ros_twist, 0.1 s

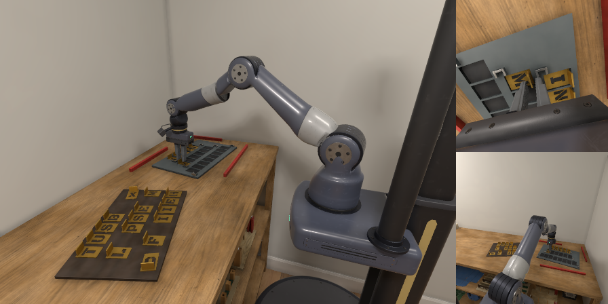R 663 -141 25, 0 0 -100, 99 -14 0, 17. Base. Camera 161 730 468, 29 -88 -39, -95 -32 1

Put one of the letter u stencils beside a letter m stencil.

twist: {linear: {x: 0.000, y: 0.001, z: 0.096}, angular: {x: 0.00, y: 0.00, z: 0.00}}
gripper: {position: 0.017}
cmd_vel: {linear: {x: 0.000, y: 0.000}, angular: {z: 0.00}}
